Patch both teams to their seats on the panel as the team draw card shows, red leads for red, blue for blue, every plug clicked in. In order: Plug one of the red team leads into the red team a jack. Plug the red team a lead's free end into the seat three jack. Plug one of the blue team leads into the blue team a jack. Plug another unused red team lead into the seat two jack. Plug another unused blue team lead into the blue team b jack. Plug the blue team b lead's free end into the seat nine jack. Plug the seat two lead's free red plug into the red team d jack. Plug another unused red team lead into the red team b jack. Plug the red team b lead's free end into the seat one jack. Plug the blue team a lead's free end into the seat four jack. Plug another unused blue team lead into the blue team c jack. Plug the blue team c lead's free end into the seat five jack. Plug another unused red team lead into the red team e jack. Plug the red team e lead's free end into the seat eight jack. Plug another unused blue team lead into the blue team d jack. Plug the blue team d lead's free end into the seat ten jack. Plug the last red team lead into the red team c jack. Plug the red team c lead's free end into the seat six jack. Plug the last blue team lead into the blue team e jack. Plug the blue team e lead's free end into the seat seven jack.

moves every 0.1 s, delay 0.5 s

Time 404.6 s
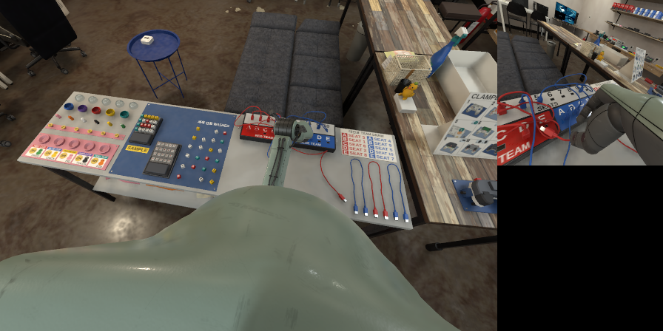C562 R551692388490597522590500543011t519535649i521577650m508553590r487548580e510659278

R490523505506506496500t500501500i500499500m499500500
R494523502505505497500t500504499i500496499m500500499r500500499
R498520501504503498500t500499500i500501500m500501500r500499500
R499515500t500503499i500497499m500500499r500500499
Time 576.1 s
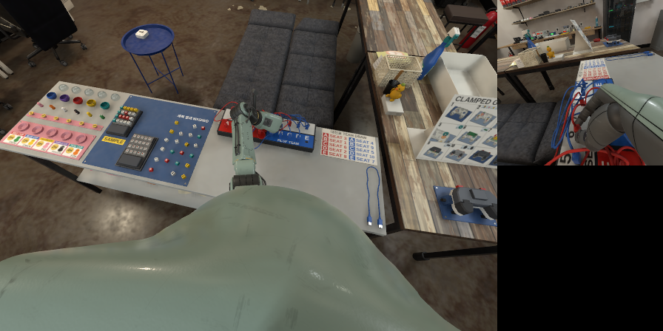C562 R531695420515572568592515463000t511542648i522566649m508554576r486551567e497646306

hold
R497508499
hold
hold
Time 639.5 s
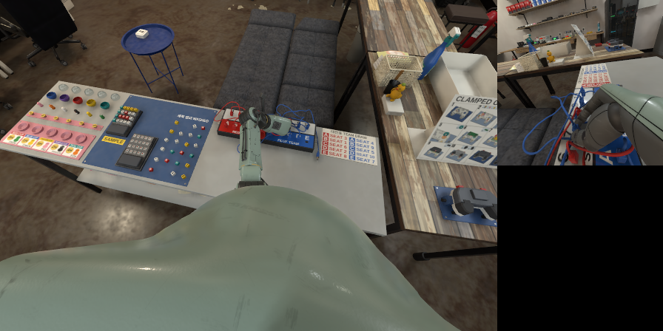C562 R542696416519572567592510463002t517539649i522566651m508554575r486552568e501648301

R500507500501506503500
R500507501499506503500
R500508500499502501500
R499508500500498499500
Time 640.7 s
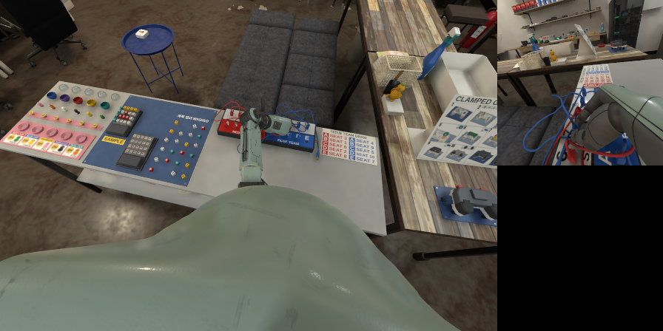C562 R542696416518573566593508465002t518539649i522566651m508554575r487552567e501649301

R501507496506503502500
R501507497503500502500
R501507498500497501500
R500508498501498498500
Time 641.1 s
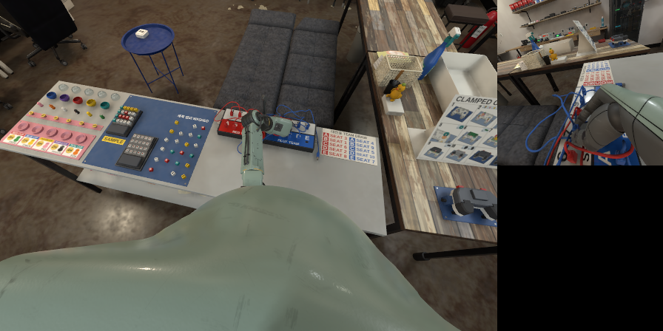C562 R542696416515570570593514467002t517540649i522567651m508554575r487552567e502650298

R499509497503501496500
R499509498502501498500
R500509499500501501500
hold
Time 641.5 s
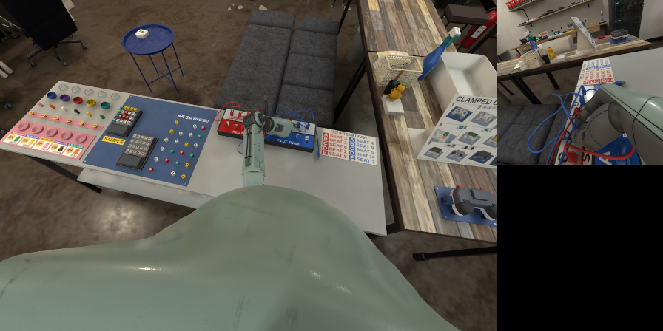C562 R542696416512568572593517467002t518540649i522566651m508554575r487552567e503651296

hold
hold
hold
R499505499500500499500
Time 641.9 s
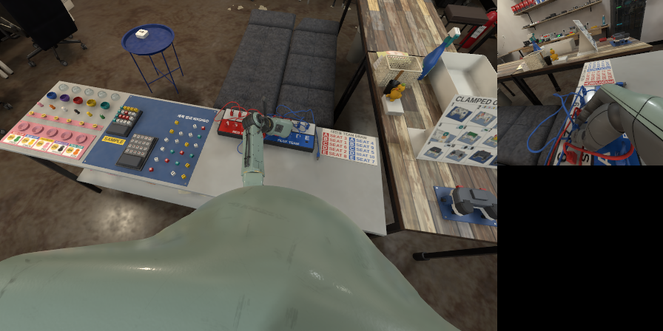C562 R542696416514568572594515468002t518539649i522566651m508554575r487552567e502651296

R499503500
R498502501
R498502502
R499503502502500500500
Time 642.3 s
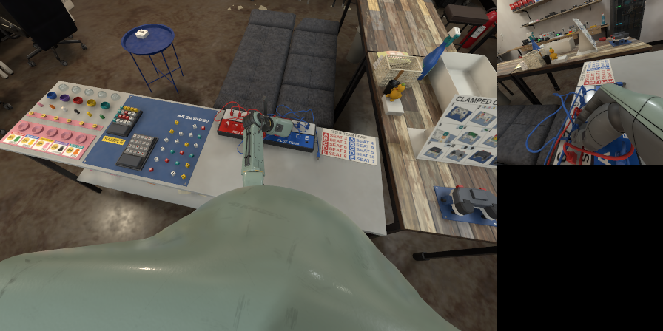C562 R542696416514569571593515467002t518539649i522566651m508554575r487552567e502651297

R500503501
R501504501500501499500
R501504501499502499500
R501503500499501499500
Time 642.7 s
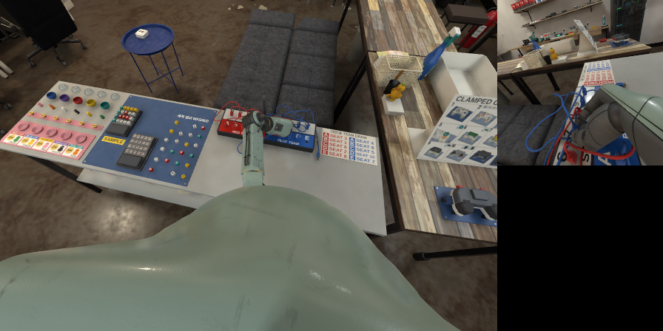C562 R542696416514570570594514468002t518540649i522566651m508554575r487552567e502651297

R501503499498499498500
R501504498498500500500
R500504498499502502500
R499504499501501502500
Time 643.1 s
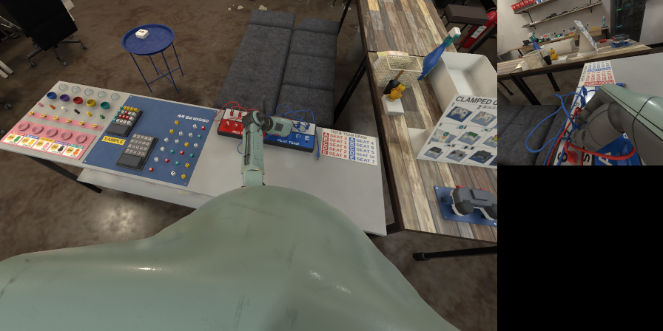C562 R542696416515570570594513467002t518539649i522566651m508554575r487552567e502651298

R498504499502498501500
R498505500501499500500
R499506502500501499500
hold
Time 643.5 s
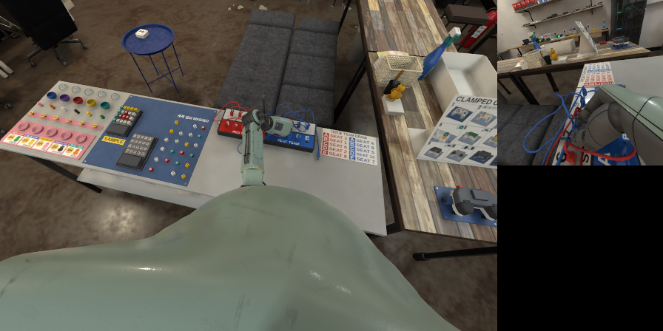C562 R542696416515572568593512466002t519539649i522566651m508554575r487552568e502650299

R500507501500501500500
hold
R500507500
hold
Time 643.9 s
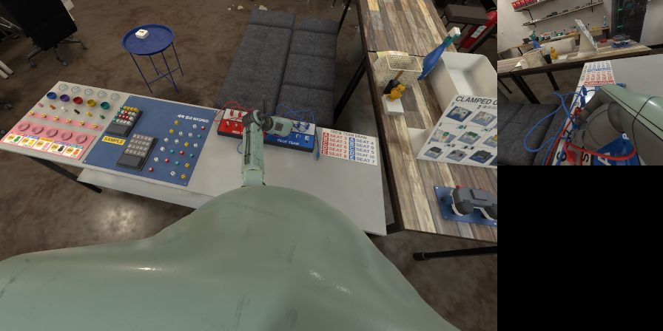C562 R542697416514571569594513468002t518539649i522566651m508554575r487552567e502650298

hold
R500504500500501500500
R499502500500502500500
R499500500500503500500
R499499499500503500500
R499498499501503500500
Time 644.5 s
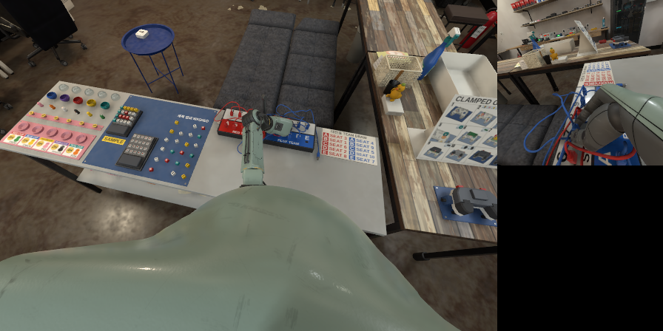C562 R542697416515571569594512467002t519539649i522566651m508554575r487552568e502650299

R499497499501503500500
hold
hold
hold
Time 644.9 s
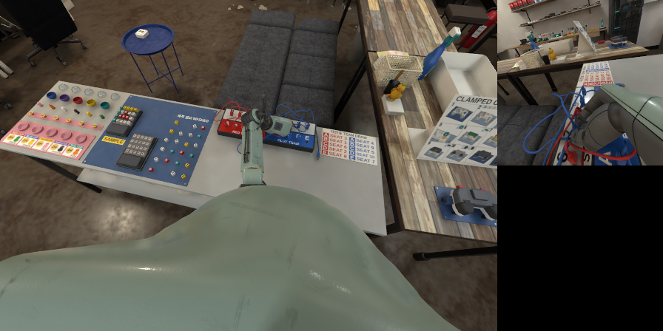C562 R542696416516572568593512465002t518539649i522566651m508554575r487552568e502650299

R499496499
R499495499
R499494499
R499493499
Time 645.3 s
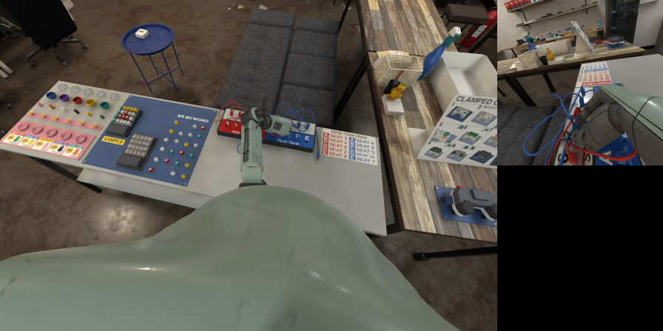C562 R542696416517572568592513463002t518539649i522566651m508554575r486552568e501649300

hold
hold
hold
hold
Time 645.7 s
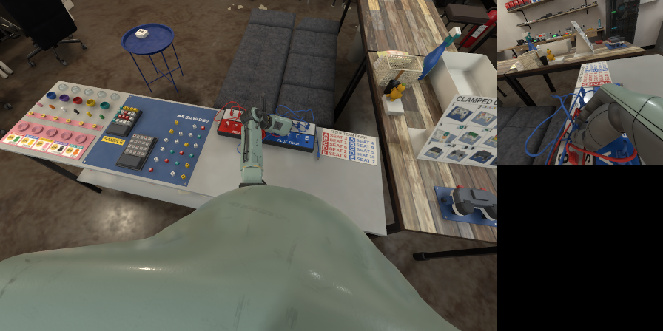C562 R542695416517571568592513463002t518539649i522566651m508554575r486552568e501649299

R501499500498500504500
R502500501495499509500
R503500502494499511500
R504501502495499510500t503518495i503483494
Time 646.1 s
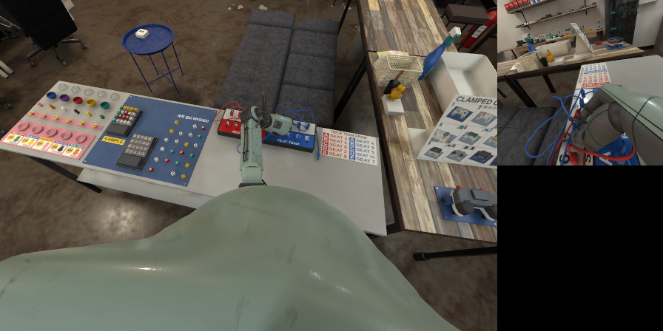C562 R542694416518571568592513462002t518540649i522566651m508554575r486552568e501649300

R503502501497499506500t503512497i502488496r500500499
R501502500
R501502500
R501502500t502513497
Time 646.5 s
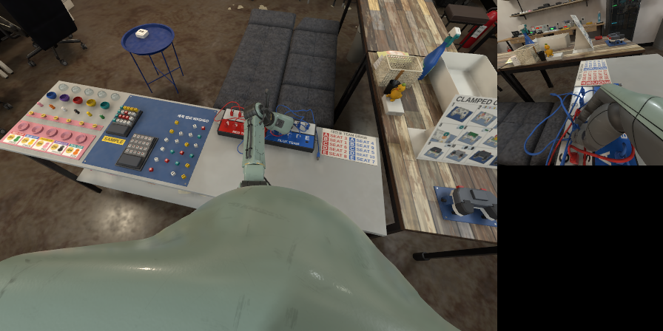C562 R542694416511576565591519462002t518540649i522566651m508554575r487552568e503648301

R502502501500500499500
R501502501501500497500
R499502499504500495500
R498503498505499493500t502515496i502486495
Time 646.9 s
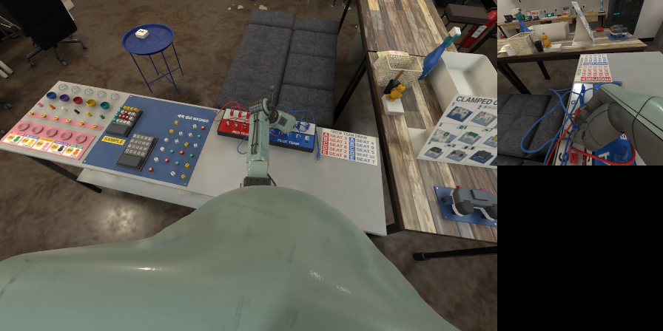C562 R543695416505578562589524463003t518539649i522567651m508554575r487552567e505647304

R497504498505499492500t502518495i502484494r500500501
R497505498504500492500t503520494i503482493
R497506499502501494500t503522493i504480492
R497507499501502496500t503524492i504478491
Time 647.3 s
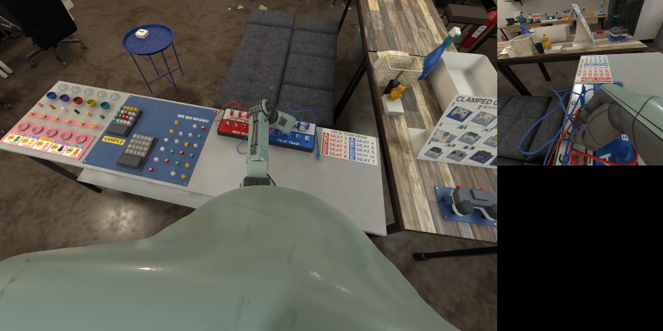C562 R543695416507577563590522463003t518539649i522567651m508554575r487552567e505647304

R498508500501502498500i503477491
R499509500500503500500t502524492
hold
hold
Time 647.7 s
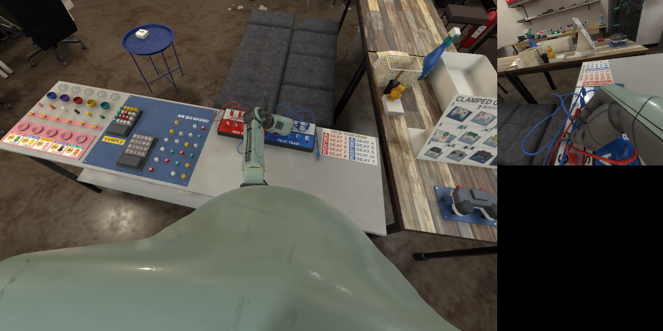C562 R543696416516572568593513464002t519539649i523566651m508554575r487552568e502649300

hold
hold
hold
R499503500
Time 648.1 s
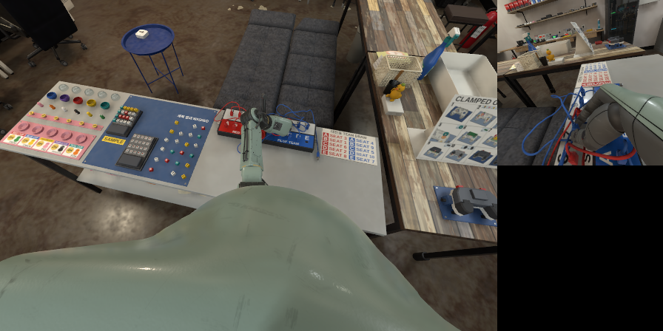C562 R542696416518572567592512462002t518540649i522567651m508554575r487552568e501649301

R499499500
R499496500
R499494499
R499493497
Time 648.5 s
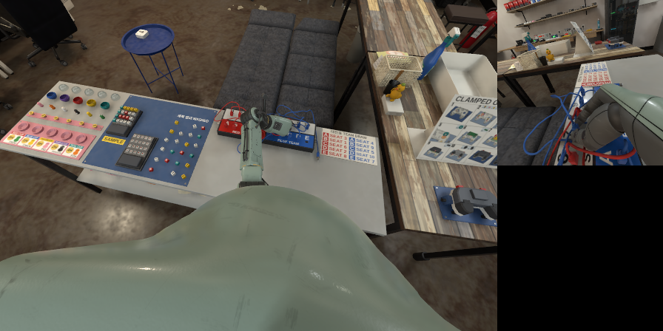C562 R542696416518572567592512462002t518540649i522567651m508554575r487552568e501649301

R498494495
R497497491
R496498489
R497499491
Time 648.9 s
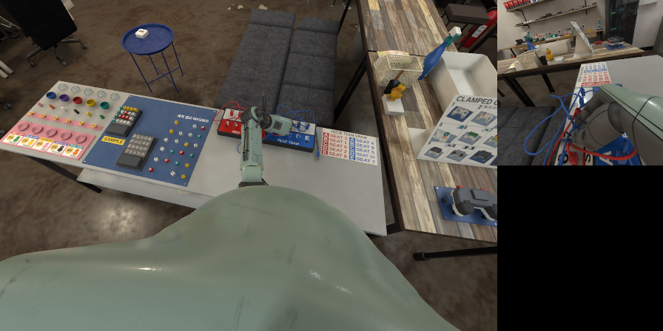C562 R542696415518572567592512462002t518540649i522567651m508554575r486552568e501649300

hold
hold
R498501497
hold
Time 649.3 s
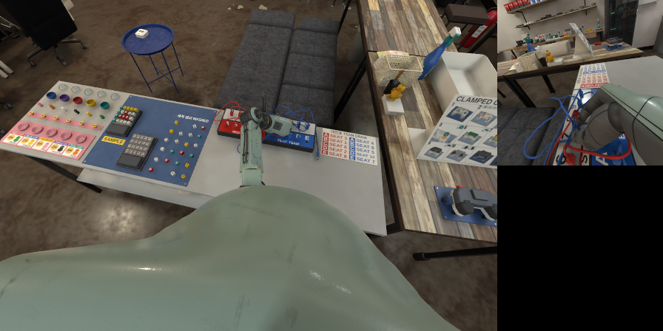C562 R542694413518571568592512462002t518540649i522567651m508554575r486552568e501651297

R499501501498501500500
R500501505497501501500
R500501506497501501500
R499501506498501501500
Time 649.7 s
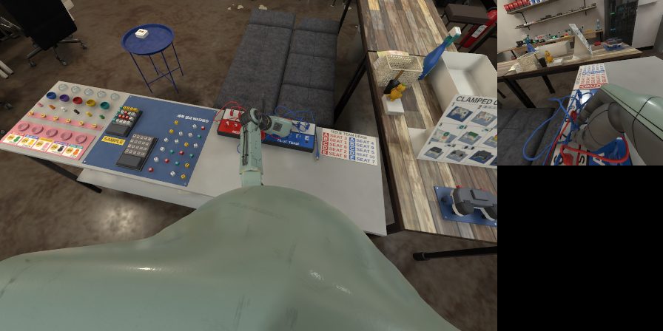C562 R541693412518571568592512462002t518540649i522567651m508554575r486552568e501651296

R500501507
R501500509
R501501510
R502500512500500500500t504521493i504479492r500500499
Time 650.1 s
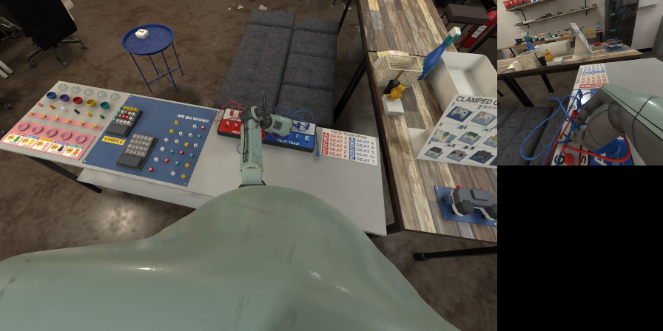C562 R542694414518574565592512462002t518540649i522567651m508554575r486552568e501650299

R503500512t503515496i502485495
R503500510t503513497i501487496
R501499507t503512497
R500500503t503515496i502484495
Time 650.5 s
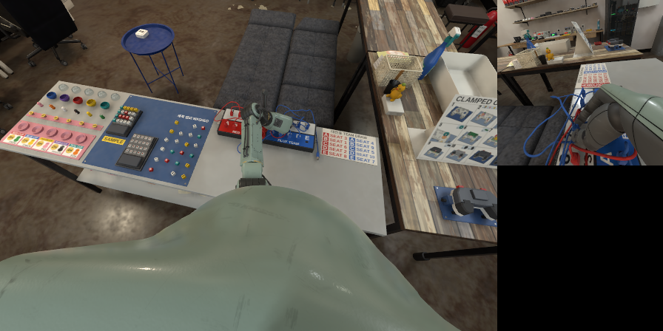C562 R542694418518575564591512461002t517540649i522567651m508554575r487552568e502646304

R498500495501500500500t504517495i503482494
R496500488502500499500t504519494i504480493
R496501485502500499500t504518495i503482494
R497501485502500500500t503515496i502484495
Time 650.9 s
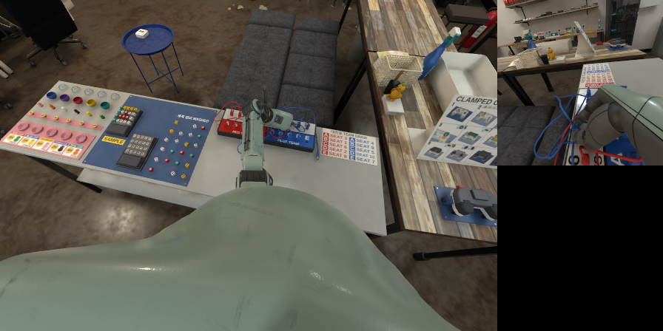C562 R543694421518575564591511461002t517540649i522568651m508554575r487552567e502644308

R498501490t503517495i502482494
R499500497t503516496i502484495
Rt503514496i502486495
Rt503516496i502484495
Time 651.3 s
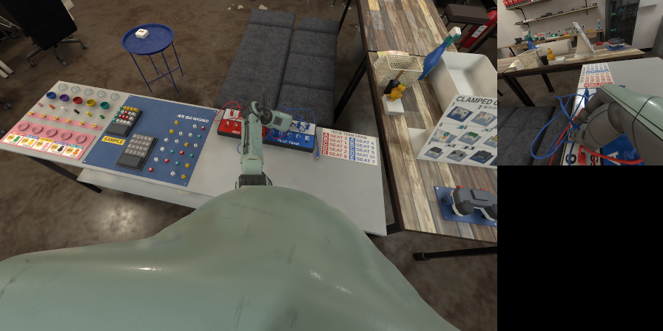C562 R542694418518574565592512462002t518540649i523567652m508554575r487552567e502646305

Rt503518495i503482494
Rt504521493i504478492
R501500500499500504500t504524493i504476491
R503499500497499508500t504526492i503474490
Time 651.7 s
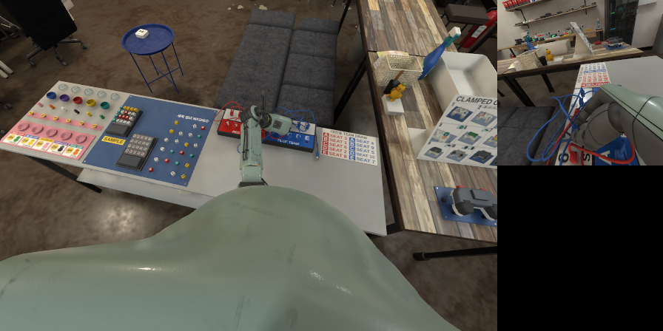C562 R542694415518573566592512462002t518540649i522567652m508554575r486552567e501649300

R504499501497499510500
R504499501497499509500t506519494i492481492
R503500500498499506500t509513497i495486495
R501502500t510512497i498487495
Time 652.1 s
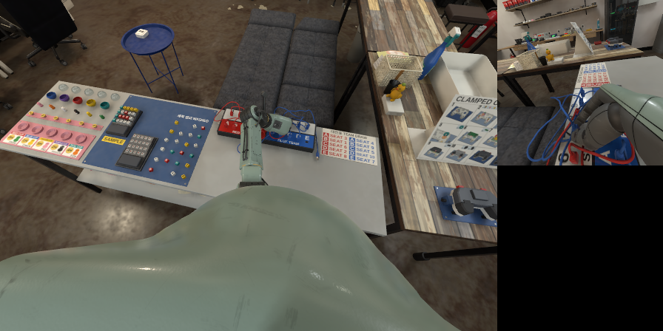C562 R542695415517573566592513462002t518540649i524566652m508554575r486552567e501649301

R501503500t510516496i502484495
R501503501t508519495i502482494
R501503501500500499500t507522494i502480493
R501504501501500497500t507524493i503478492
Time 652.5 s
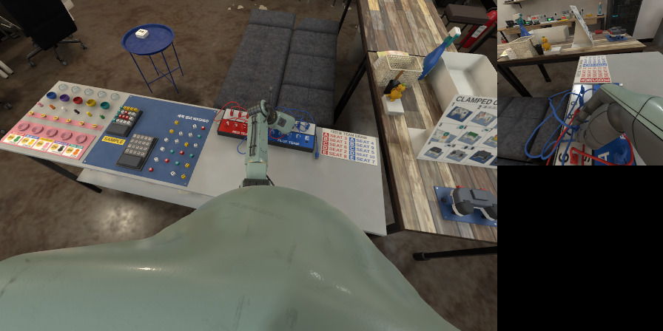C562 R543694416506577563590523462000t510542649i524565651m508554575r486552567e504647303

R499505500503499495500t508528492i504477491
R498506498504499493500t508529491i504476490
R497507497504499492500
R496507498504500492500
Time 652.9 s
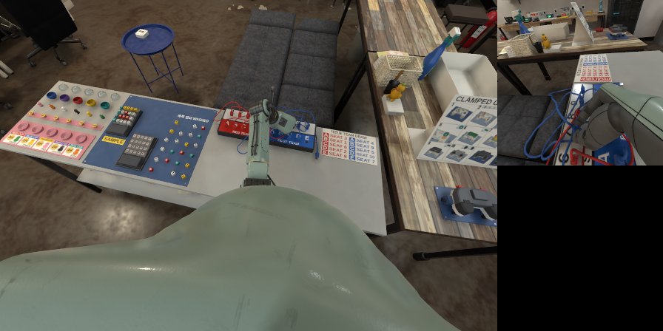C562 R543694416505577563589524463002t513539650i522565651m508554575r486552567e505647303

R497507498502501494500
R497508499501502496500
R497509500500503498500
R498510499
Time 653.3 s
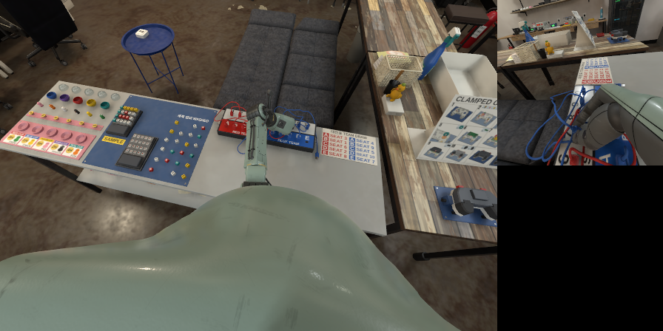C562 R543695416511574567592519465001t513538650i525563651m508554575r486552567e504649301

R499510498
R499510498500501500500
hold
hold
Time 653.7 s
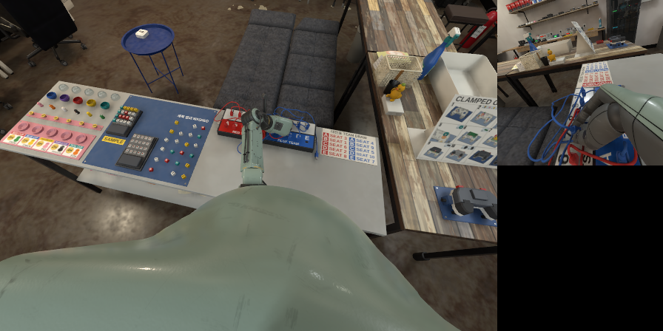C562 R542696416518570569592513464000t513539650i525563651m508554575r486552567e502650299

hold
hold
hold
hold
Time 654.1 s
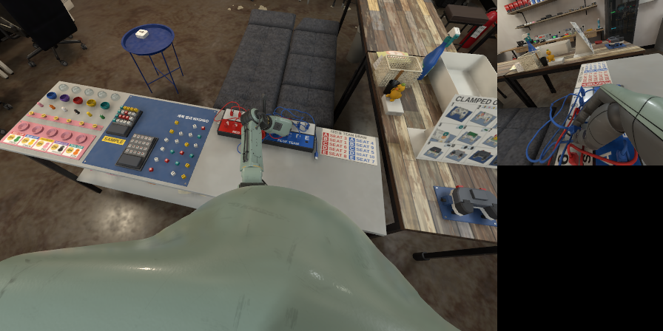C562 R542696416518571568592512463000t512540649i525563651m508554575r487552567e502649300

hold
hold
hold
hold
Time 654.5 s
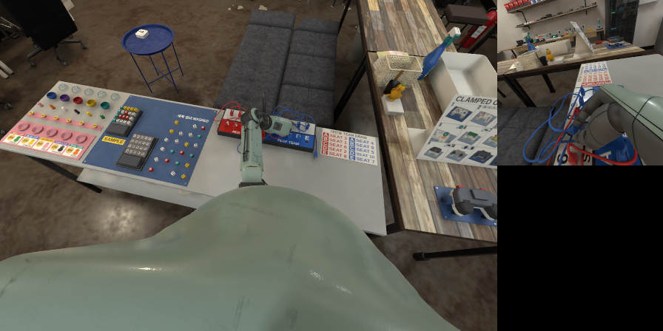C562 R542697416518571568592512463000t511540649i525563651m508554575r487552567e502649301

hold
hold
hold
hold
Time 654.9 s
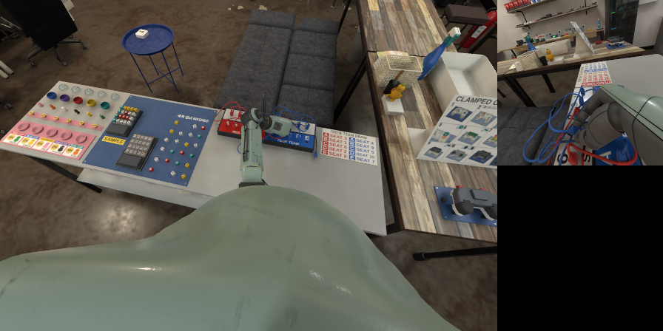C562 R542697416518571568592512462000t510541649i525563651m508554575r487552567e501649301

hold
hold
hold
hold
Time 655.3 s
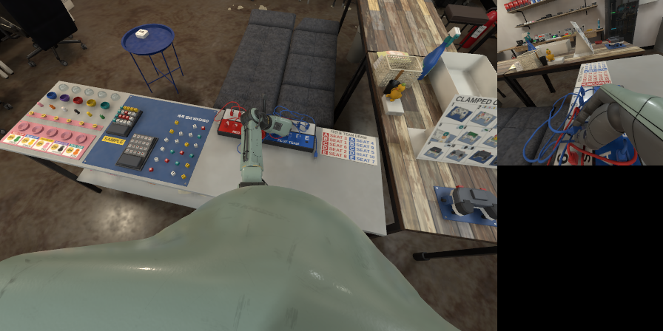C562 R542697416518571568592512462000t510541649i525563651m508554575r487552567e501649301

hold
hold
hold
hold
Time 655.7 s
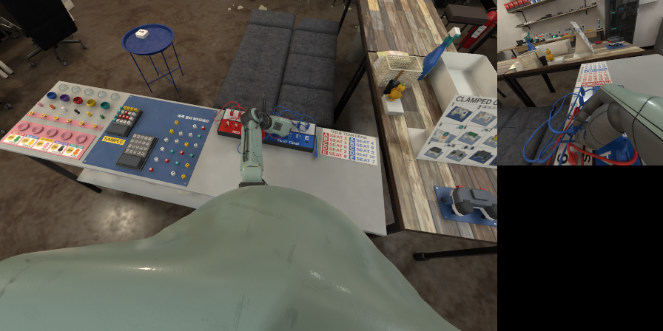C562 R542697416518571568592512462000t510541649i525563651m508554575r487552567e501649301

hold
hold
hold
hold
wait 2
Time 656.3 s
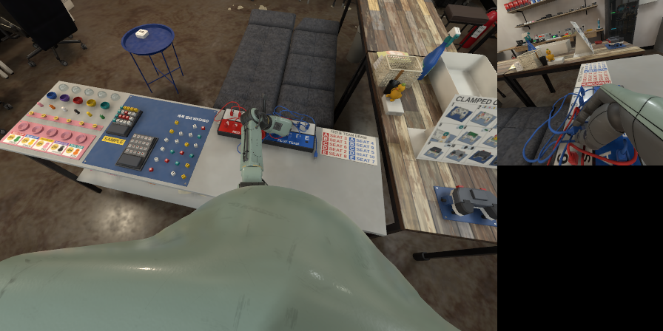C562 R542697416518571568592512462000t510541649i525563651m508554575r487552567e501649301

hold
hold
hold
hold
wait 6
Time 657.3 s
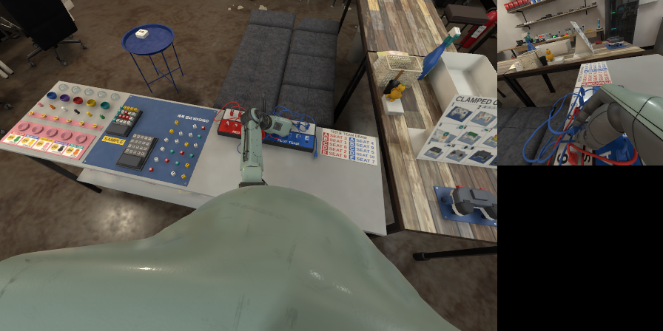C562 R542697416518571568592512462000t510541649i525563651m508554575r487552567e501649301

hold
hold
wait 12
R499502499t511524493i501479491
R500498499t511523494i500480492
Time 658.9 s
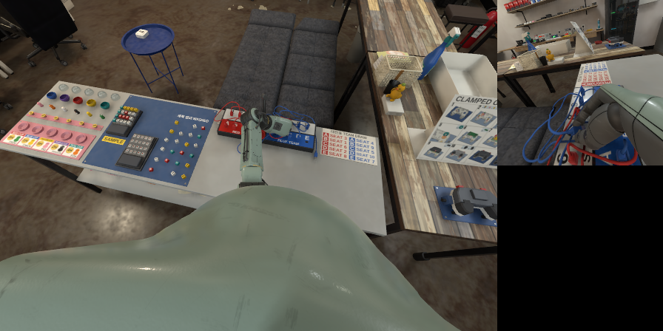C562 R542697416518572567592512462000t510541649i525563651m508554575r487552567e501649301

R500493499t511522494i502481492
R499486499t511521494i504481493
R499476500i503481493
R499470500t509518495i499484494
R500480500t508513497i498488496
Rt509512498i501489497m500500501r500499501
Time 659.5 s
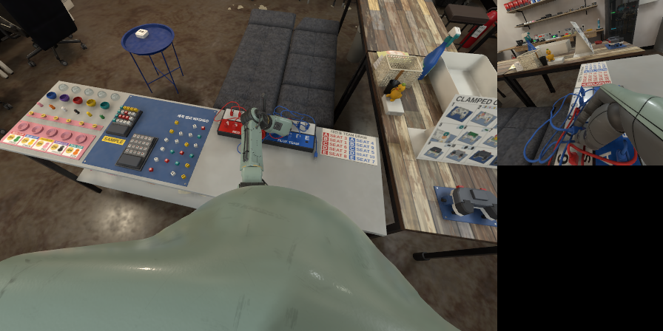C562 R542696416518572567592512462000t510540649i522565651m508554575r486552567e501649300

hold
Rm500499502r500499502
Rt505514497
Ri500490497m500499502
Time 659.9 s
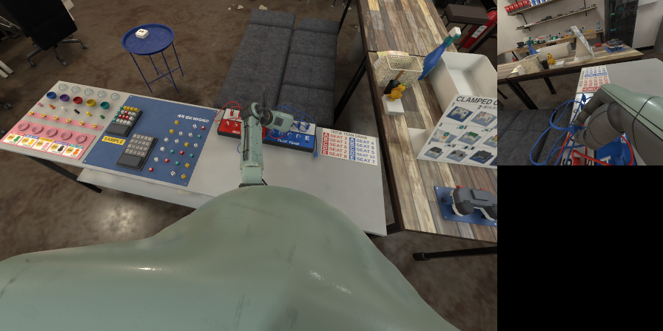C562 R542686415518571568592513462000t511541649i523565651m508554575r486552567e502649299

hold
hold
hold
hold
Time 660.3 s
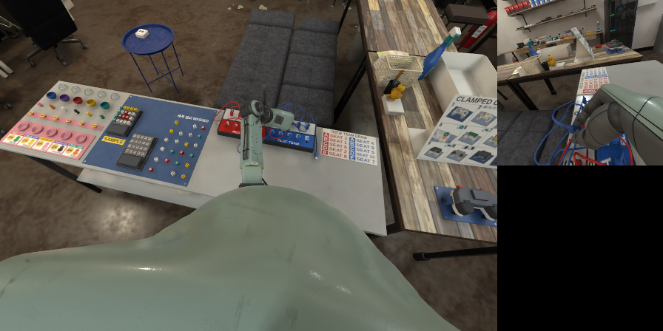C562 R542685415519571568592512462002t515538650i523565651m508554577r487551568e501649299

hold
R503492497
R506483494
R509476489499500500500
